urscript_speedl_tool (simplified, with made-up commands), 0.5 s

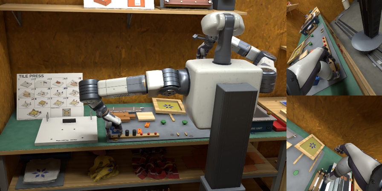R 377 463 1830, 0 100 0, -17 0 99, 96, tips 15 -12 123, 21 106 124, 4 106 125, -13 107 122, -28 104 102. L -133 825 1515, -1 100 0, -99 -1 -16, 22, tips 15 -21 125, 15 -73 125, 6 -43 74, -10 -40 66, -21 -39 60. Base. Camera 869, 1 36 93, 100 -4 0

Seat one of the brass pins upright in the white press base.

right: speedl(in_tool([0.000, 0.000, 0.000, 0.00, 0.00, 0.00]), a=5)
right: rq_move(0)
right: set_thumb([0.000, 0.000, 0.000])
right: set_index([0.000, 0.000, 0.000])
right: set_middle([0.000, 0.000, 0.000])
right: set_ring([0.000, 0.000, 0.000])
right: set_little([0.000, 0.000, 0.000])
left: speedl(in_tool([-0.002, -0.003, 0.001, 0.00, -0.01, 0.03]), a=5)
left: rq_move(197)
left: set_thumb([0.000, 0.000, 0.000])
left: set_index([0.000, 0.000, 0.000])
left: set_middle([0.000, 0.000, 0.000])
left: set_ring([0.000, 0.000, 0.000])
left: set_little([0.000, 0.000, 0.000])
set_base([0.000, 0.000, 0.000])
